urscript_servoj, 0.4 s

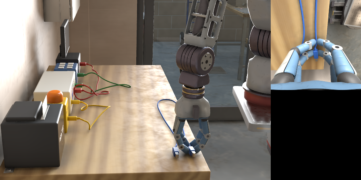R joints -46 30 134 1 17 -143, 560 279 16, -1 0 -100, -99 -16 1, 0, tips 18 -6 147, 18 10 148, -18 10 146, -18 -13 146. Torso joints 387. Base. Camera 635 1332 536, 7 -94 -32, -100 -8 1
servoj([-0.8023, 0.5163, 2.3361, 0.0094, 0.2960, -2.5045])
rq_move(255)
set_thumb([0.018, -0.006, 0.147])
set_index([0.018, 0.010, 0.148])
set_middle([-0.018, 0.010, 0.146])
set_ring([-0.018, -0.013, 0.146])
set_torso([0.387])
set_base([0.000, 0.000, 0.0000])

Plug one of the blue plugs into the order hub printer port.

servoj([-0.7987, 0.4929, 2.3417, 0.0299, 0.3073, -2.5102])
set_thumb([0.018, 0.032, 0.117])
set_index([0.018, -0.042, 0.101])
set_middle([-0.018, -0.038, 0.105])
set_ring([-0.018, 0.035, 0.106])
set_base([0.000, 0.000, -0.0001])
